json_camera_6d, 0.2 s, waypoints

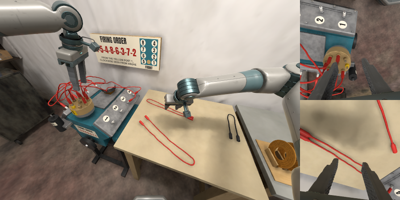R 132 47 634, -5 34 94, -100 -1 -5, 55. L -334 -76 488, -27 73 62, 2 65 -76, 56. Base. Head 0 40. Camera 570, 0 -76 -65
{"right": {"position": [0.132, 0.047, 0.634], "rotation": [0.005, 0.941, -0.339, -0.999, -0.012, -0.046], "gripper": 0.055}, "left": {"position": [-0.334, -0.076, 0.488], "rotation": [0.962, 0.198, 0.189, 0.015, 0.651, -0.759], "gripper": 0.056}, "base": [0.000, 0.000, 0.000], "head": [-0.001, 0.700]}

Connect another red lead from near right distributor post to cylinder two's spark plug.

{"right": {"position": [0.062, 0.046, 0.643], "rotation": [0.250, 0.951, -0.184, -0.943, 0.196, -0.268], "gripper": 0.056}, "left": {"position": [-0.343, -0.069, 0.496], "rotation": [0.845, 0.529, 0.077, -0.322, 0.619, -0.716], "gripper": 0.056}, "base": [0.000, 0.000, 0.000], "head": [0.000, 0.699]}
